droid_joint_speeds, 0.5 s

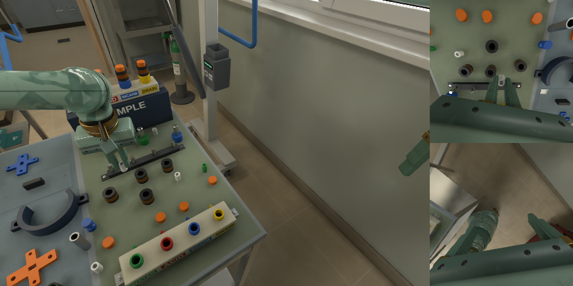R joints 98 74 -75 115 145 -131 90, 405 -369 1079, 0 0 -100, -1 -100 0, 110. L joints 113 52 -118 108 119 -86 100, 466 273 958, 1 1 -100, -39 92 0, 14. Torso joints 327. Base. Head 5 45. Camera 151 7 1366, 70 6 -71, 9 -100 0

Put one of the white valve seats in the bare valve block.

[0.00, 0.00, 0.00, 0.00, -0.01, 0.00, 0.00, 0.00, 0.01, -0.40, 0.00, 0.45, -0.16, 0.15, 0.45, 0.94, 0.001, 0.000, 0.000, 0.000, 0.00, 0.00]
